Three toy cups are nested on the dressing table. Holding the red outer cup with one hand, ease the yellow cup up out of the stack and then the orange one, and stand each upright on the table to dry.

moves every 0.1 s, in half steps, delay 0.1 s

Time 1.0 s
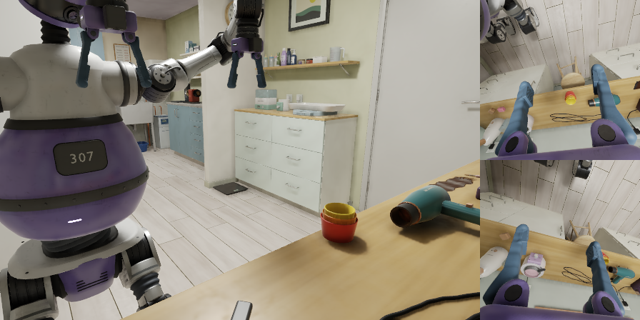C515 R441498390500600500578500562100e370447353 L505499468500600500578500562100e485464543

hold
L502500499
L508502499498496501500
L518504497493490503500e508520503
L533506496488484503500e516534502
L545512495487480505500e520544503
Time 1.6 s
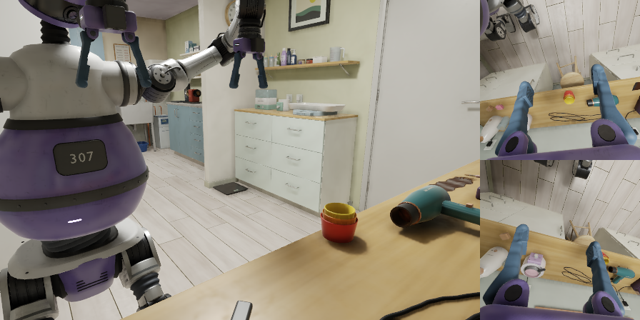C515 R441498390500600500578500562100e370447353 L508500467499600496575503566100e487468544

L557518493483474507500e525554499
L567524489482470509500e530564495
L573534484483466511500e537570484
L579546476484464515500e540578476
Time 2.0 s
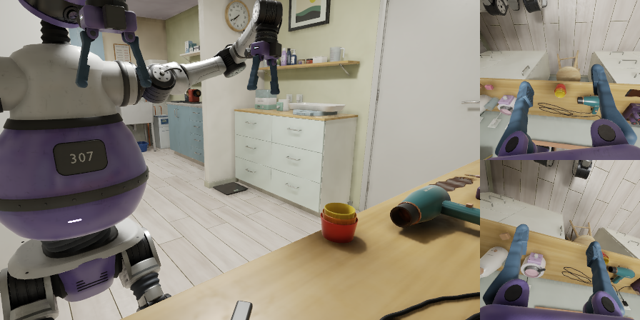C515 R441498390500600500578500562100e370447353 L519503466495599485562515577100e492477543

L581558466487462516500e542578464
L579568456489460517500e543580451
L573578446495462519500e545576439
L567582431498464518500e544566425
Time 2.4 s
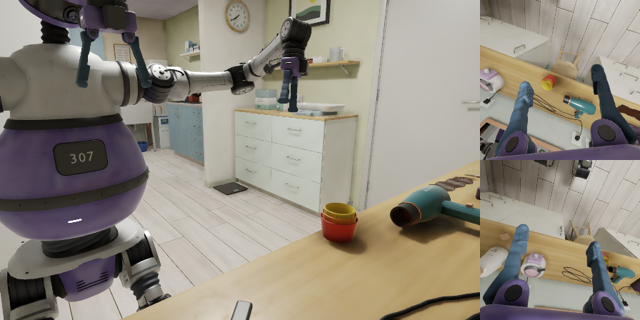C515 R441498390500600500578500562100e370447353 L536516459489595472535530589100e501495535

L558582417504466516500e541556413
L545582407510470513500e539548401
L537576402513472512500e532536395
L527566399517474506500e526524391
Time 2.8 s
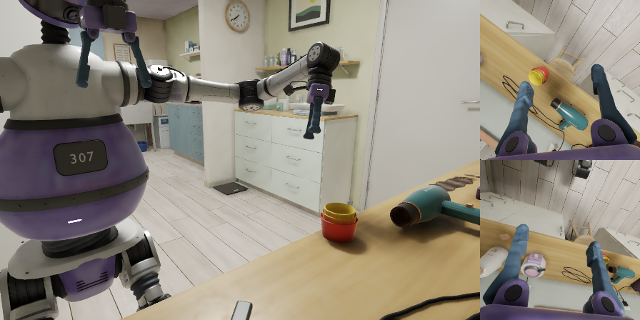C515 R441498390500600500578500562100e370447353 L550536439482594472505529596100e512510509

L516554399520478501500e518514392
L510540404520480496500e512502394
L508528411520482492500e506490401
L507518420519484488500e501486409
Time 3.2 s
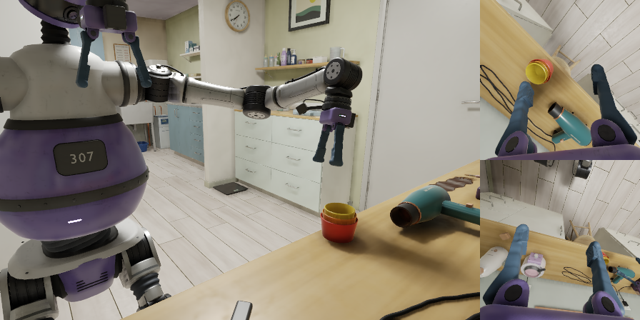C515 R441498390500600500578500562100e370447353 L553547417484598484488514598100e514510486

L505508429516486487500e497484420
L503500441514488486500e495482431
L503496454512490487500e491484445
L501494465510494487500e492486458
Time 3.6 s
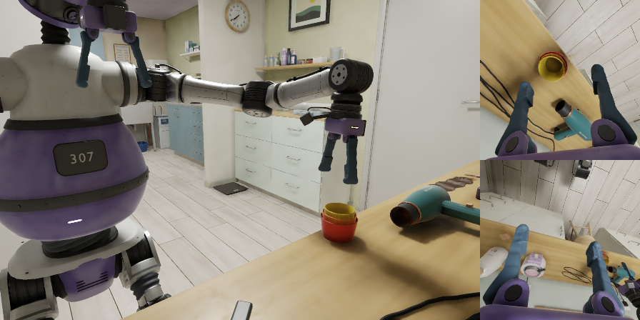C515 R441498390500600500578500562100e370447353 L554548403494600496479503598100e513507470

L501494476507496491500e495488470
L501496487
hold
hold
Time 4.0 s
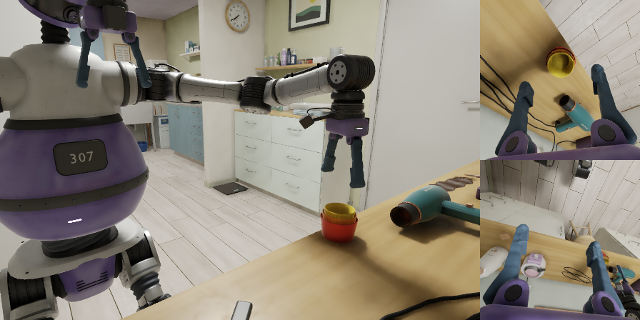C515 R441498390500600500578500562100e370447353 L554547398500600500477500597100e512505465

hold
hold
R507506497498494494500 L500498500
R514516492496488489500
R524528484493482483500
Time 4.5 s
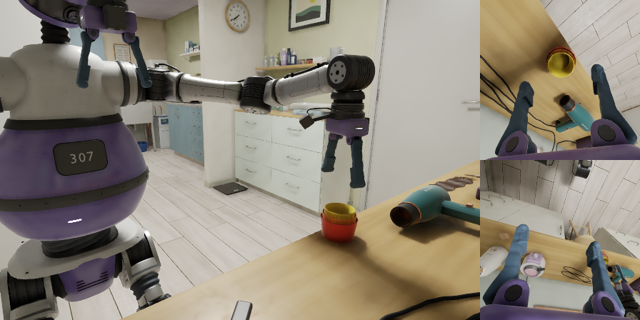C515 R442499390503600499576498565100e370447352 L554547398500600500477500597100e512505466

R537540479494476479500
R547552473493474477500 L502502499
R553560471492474475500 L503508501
R556562467492474475500 L500512500
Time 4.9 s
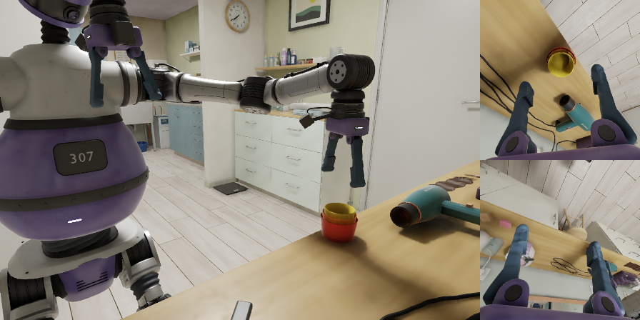C515 R449507385517599496565492576100e370452348 L554547398500600500477500597100e512505466

R556564467492474475500e507538480 L500514500
R556564467492474475500 L500516500502498499500
R557564469491474476500 L501518502
R558564467491474476500 L500516500
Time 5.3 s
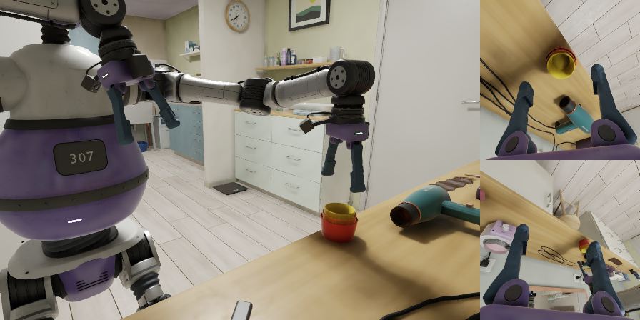C515 R462521378535594496547487587100e372461343 L554550398500600500476500597100e512506466

R559564468492474475500 L500516500
R557562469492476475500 L500516500
R555564470492476475500 L500514500
R556566472492474473500 L500512500
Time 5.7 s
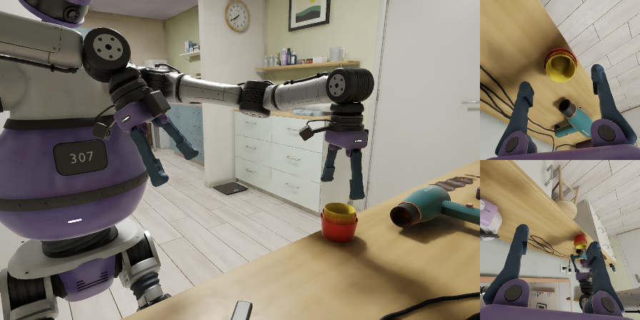C515 R476537371554584499523486596100e375476339 L554554398500600500476500597100e512508466

R554568473492474473500 L500512500
R551568476492474475500 L500512500
R548568481492474475500 L500510500
R542564486492476475500 L500508500
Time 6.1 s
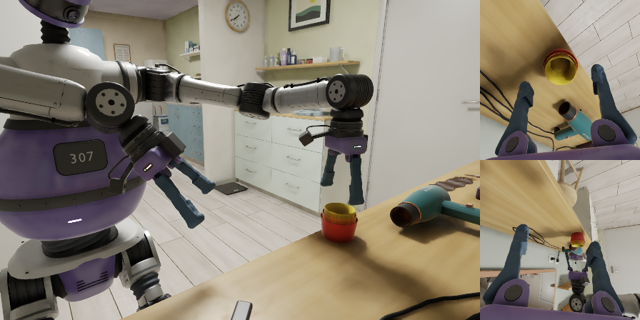C515 R487552365568573507501490599100e377492338 L554557399500600501476500597100e512509466

R533558491492476475500 L500506500
R525548497493478477500 L500504500
R517538500493480481500 L500504500
R511526502495486487500
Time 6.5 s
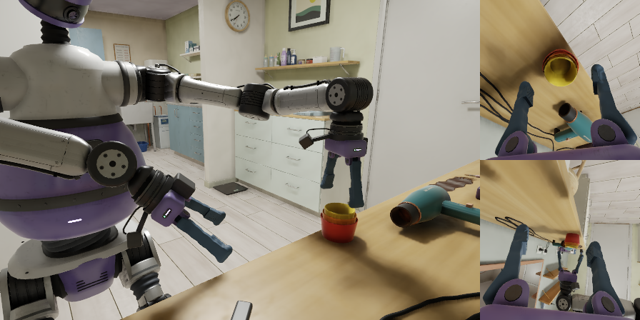C515 R494564364578561516482497598100e378503339 L554558398500600500476500597100e512510466

R507516502497492493500 L498502501
R504508500
R502502499499500498500 L500500500
hold
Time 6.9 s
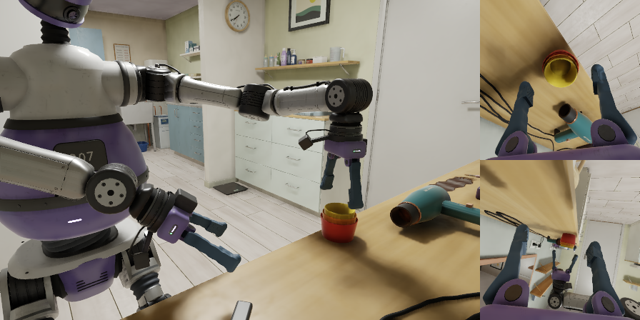C515 R495567364579558519476500597100e378506339 L554558399500600500476500597100e512510466

hold
L503510501
L503522503
L503540503
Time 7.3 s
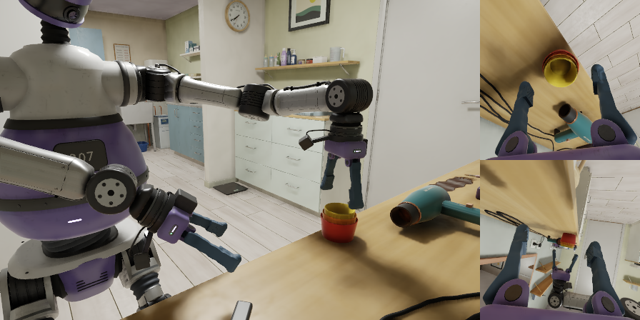C515 R495567364580557519477501597100e378505339 L555560399500600501476499597100e511511466

L504552500
L503554501
L500546500499500498500
L500532500
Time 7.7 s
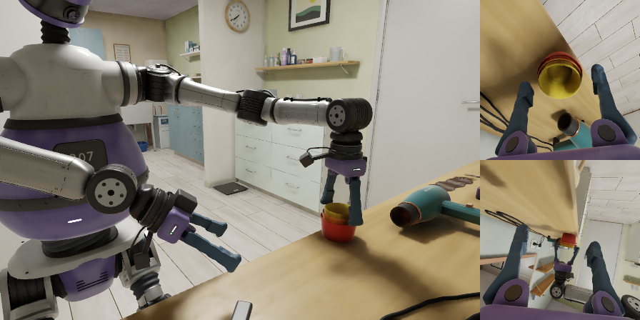C515 R495567364580557519477500597100e378505339 L555569399500600501476499597100e510514465

L500520500
hold
hold
L500500500500500500474
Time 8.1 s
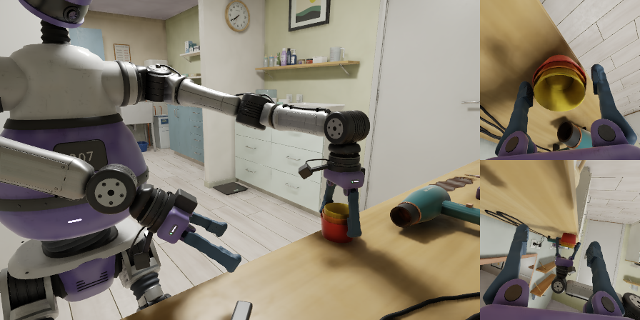C515 R495567364580557519477500597100e378505339 L555574399501600500476500597100e510517465

hold
hold
hold
hold
